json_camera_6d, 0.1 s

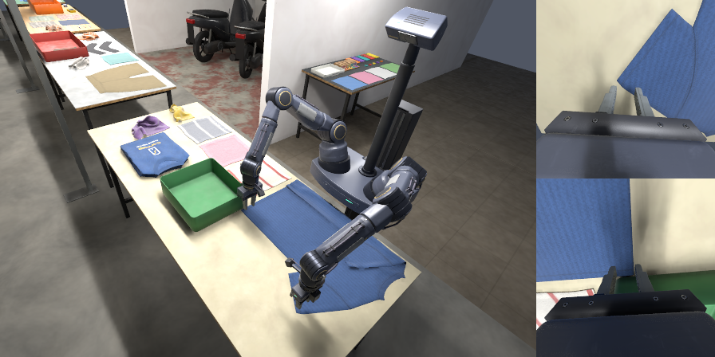R -89 124 1371, -8 76 64, -77 37 -53, 33. L 122 433 1030, -7 76 64, 77 -37 52, 32. Base. Camera 1045, 8 -76 -64
{"right": {"position": [-0.089, 0.124, 1.371], "rotation": [0.638, 0.532, -0.557, -0.766, 0.366, -0.528], "gripper": 0.033}, "left": {"position": [0.122, 0.433, 1.030], "rotation": [-0.636, -0.533, 0.558, 0.768, -0.368, 0.524], "gripper": 0.032}, "base": [0.000, 0.000, 0.000]}

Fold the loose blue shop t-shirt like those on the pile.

{"right": {"position": [-0.089, 0.130, 1.378], "rotation": [0.638, 0.533, -0.557, -0.767, 0.367, -0.527], "gripper": 0.033}, "left": {"position": [0.122, 0.440, 1.036], "rotation": [-0.637, -0.533, 0.557, 0.767, -0.369, 0.524], "gripper": 0.032}, "base": [0.000, 0.000, 0.000]}
